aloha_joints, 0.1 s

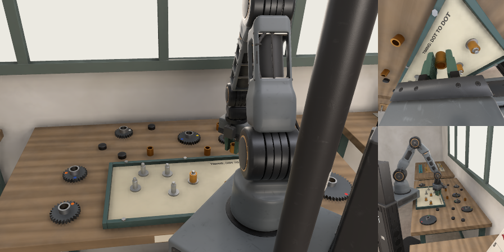R joints 51 24 131 -1 24 40, 271 -258 95, 0 0 -100, -100 1 0, 23. Torso joints 579. Base. Camera -138 577 710, 50 -70 -51, -81 -59 2
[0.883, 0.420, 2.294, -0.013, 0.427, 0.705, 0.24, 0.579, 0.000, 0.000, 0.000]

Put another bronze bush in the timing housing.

[0.700, 0.363, 2.397, 0.008, 0.382, 0.808, 0.00, 0.579, 0.000, 0.000, 0.000]
